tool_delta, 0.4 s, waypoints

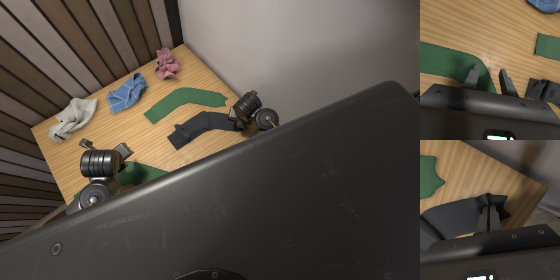R 135 737 386, 4 97 22, 98 1 -22, 3. L -327 656 201, -21 91 37, 75 -9 65, 42. Base. Head -24 68. Camera 1573, 0 93 38, 100 0 0

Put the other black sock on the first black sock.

R481421400530517470497 L500500500 B500500500
